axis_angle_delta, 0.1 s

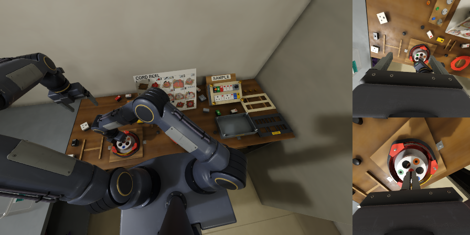R 326 280 893, 0 0 -100, -50 -87 0, 3. L 441 382 1117, 0 0 -100, 17 -98 0, 100. Base. Camera 37 -9 1588, 49 -8 -87, -16 -99 0

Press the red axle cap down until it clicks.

right position: 0.0 0.0 -1.4; rotation: -0.62 0.73 0.29 0.1; gripper: 0.7
left position: 0.0 0.0 0.0; rotation: 0.60 0.79 0.09 0.1
base: 0.0 0.0 0.0
